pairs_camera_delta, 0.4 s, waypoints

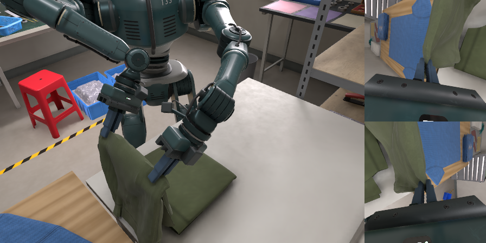R -199 31 733, -38 92 3, -54 -20 -82, 7. L -58 123 614, -61 75 23, 55 20 81, 7. Base. Camera 1525, -4 -77 -63

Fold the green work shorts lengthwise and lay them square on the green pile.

R: position x=+13 y=+12 z=+25 rotation rx=+0.0 ry=+0.4 rz=+0.3 grip=-1 | L: position x=+13 y=+12 z=+25 rotation rx=-0.1 ry=+0.0 rz=+0.1 grip=-1 | base forward=+0 left=+0 turn_left=+0.0
